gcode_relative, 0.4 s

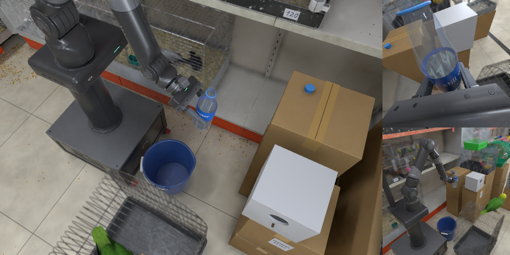R 654 -47 862, 86 -7 -51, -8 -100 -1, 58. Camera 837 -477 1579, -25 44 -86, 89 46 -2

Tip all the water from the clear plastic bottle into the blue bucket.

G91 G1 X-72.5 Y-7.6 Z-89.1 A0.7 B8.2 C-1.3 S51.3
